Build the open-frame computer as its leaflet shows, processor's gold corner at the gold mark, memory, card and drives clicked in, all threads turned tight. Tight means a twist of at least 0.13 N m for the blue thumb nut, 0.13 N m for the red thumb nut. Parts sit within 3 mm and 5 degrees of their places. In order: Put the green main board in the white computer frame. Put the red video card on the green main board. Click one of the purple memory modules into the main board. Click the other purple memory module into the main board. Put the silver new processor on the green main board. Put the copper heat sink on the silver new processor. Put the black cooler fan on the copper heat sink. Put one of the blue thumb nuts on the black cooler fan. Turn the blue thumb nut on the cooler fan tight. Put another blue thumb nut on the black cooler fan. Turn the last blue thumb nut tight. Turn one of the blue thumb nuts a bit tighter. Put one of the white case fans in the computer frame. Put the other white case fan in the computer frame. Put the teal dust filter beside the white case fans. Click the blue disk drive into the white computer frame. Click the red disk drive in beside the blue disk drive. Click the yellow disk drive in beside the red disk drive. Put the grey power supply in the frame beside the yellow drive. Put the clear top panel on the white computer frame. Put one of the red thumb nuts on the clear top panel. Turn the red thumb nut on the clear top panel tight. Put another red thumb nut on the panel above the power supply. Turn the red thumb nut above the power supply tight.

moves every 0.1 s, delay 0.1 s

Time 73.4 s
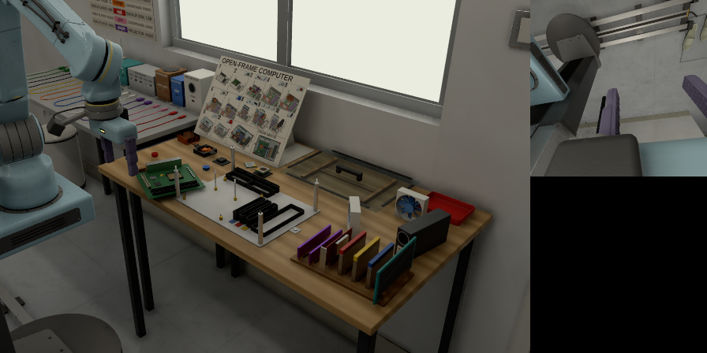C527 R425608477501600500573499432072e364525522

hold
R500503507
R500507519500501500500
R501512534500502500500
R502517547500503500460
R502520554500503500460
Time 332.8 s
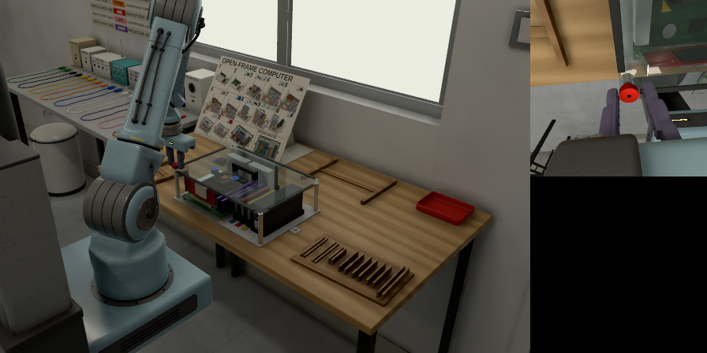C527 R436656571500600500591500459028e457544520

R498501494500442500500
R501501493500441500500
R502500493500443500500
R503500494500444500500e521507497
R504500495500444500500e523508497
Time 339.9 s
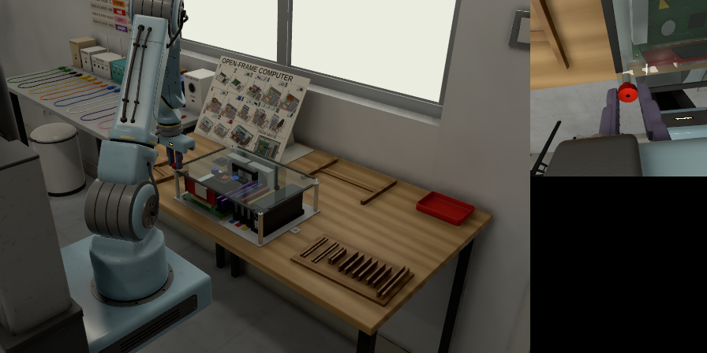C527 R437656572500600501560501420022e442542520

R506500501500558500500e487500502
R506500500500555500500
R505500499499547500500
R504500499499538500500
R503500499500526500500
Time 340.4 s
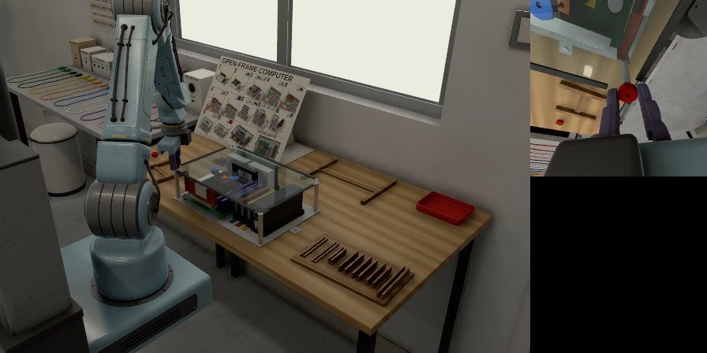C527 R440656572500600501466500406022e435541521

R501500500500503500510
R498500502500471500506
R495500503500450500500
R494500501500442499500
R494500499500441499500
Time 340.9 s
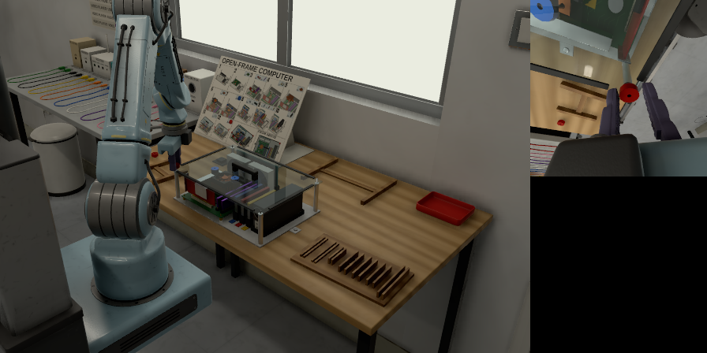C527 R439656573500600501501501400028e439542521

R494500498500441500500
R494500497500442500500
R495500495500442500500e520502498
R496500494500441500500
R499501494500442500500
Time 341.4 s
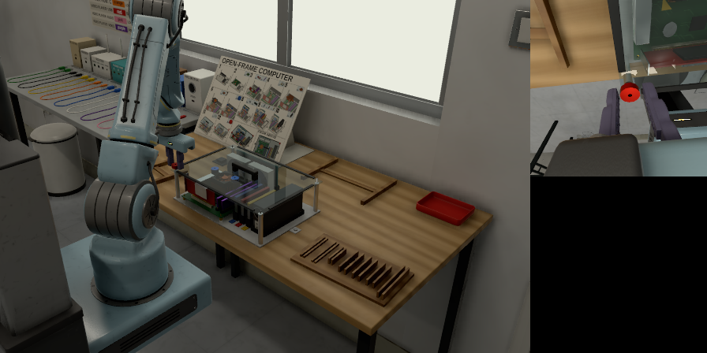C527 R436656571500600501590500456028e449542520

R499500493500442500500
R501500493500441500500
R502500493500442500500
R503500495500442500500
R504500496500443500500
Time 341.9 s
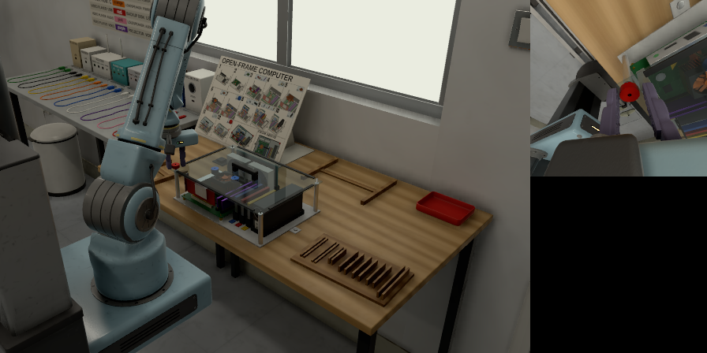C527 R436656567500600501580500560028e459544518

R506501496500443500500
R506501497500446500500
R505500499500453500500e521508498
R504500500500462500500
R503500502500473500500
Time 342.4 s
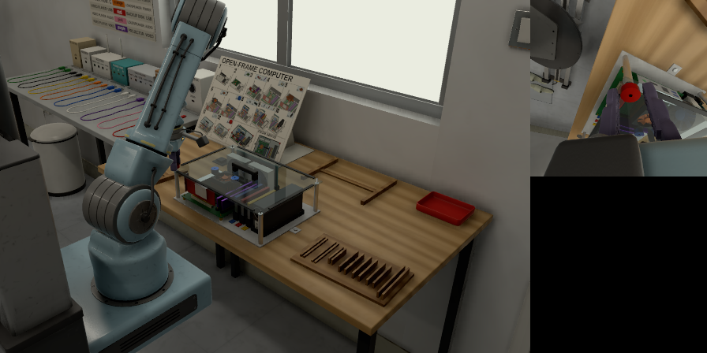C527 R439656566500600501494499600028e470548517

R501500502500484500500
hold
hold
R500500500500500500500
hold
